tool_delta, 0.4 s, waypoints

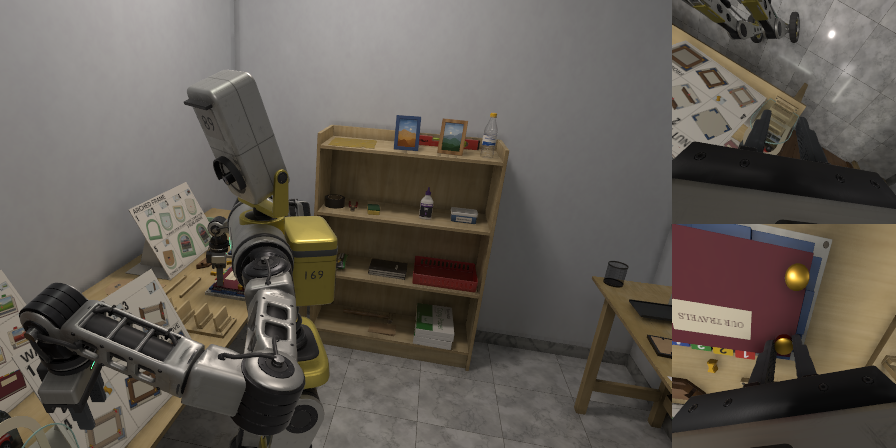R -374 797 1527, 0 100 0, 18 0 -98, 24. L -345 535 581, -2 97 26, 5 26 -96, 36. Base. Camera 846, 2 34 94, 100 -6 0

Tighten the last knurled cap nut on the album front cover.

R500500500500500442515 L500500500 B500500500
